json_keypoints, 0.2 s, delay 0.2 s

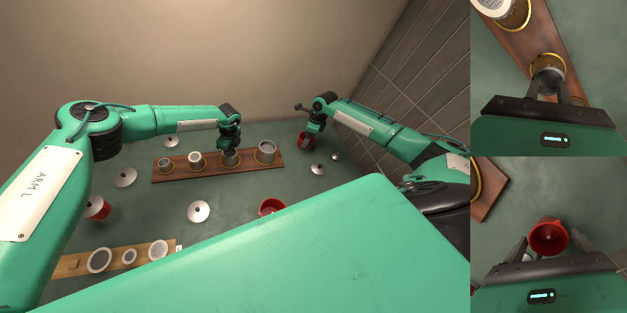R 522 -548 62, 0 1 -100, 68 -74 0, 92. L 564 -173 83, 2 -1 -100, 61 -79 2, 33. Base. Camera 123 -30 717, 53 -20 -82, -36 -93 0
{"right": {"points": [522.1, -548.5, 181.7, 484.8, -506.5, 61.9, 560.2, -588.9, 61.6]}, "left": {"points": [562.5, -172.5, 202.8, 580.4, -194.2, 83.2, 548.3, -152.6, 82.4]}, "base": [0.0, 0.0, 0.000]}

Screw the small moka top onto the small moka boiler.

{"right": {"points": [522.2, -549.1, 182.3, 494.0, -517.0, 62.5, 551.2, -579.5, 62.2]}, "left": {"points": [563.0, -172.1, 201.2, 577.1, -188.9, 81.5, 552.4, -156.9, 81.0]}}
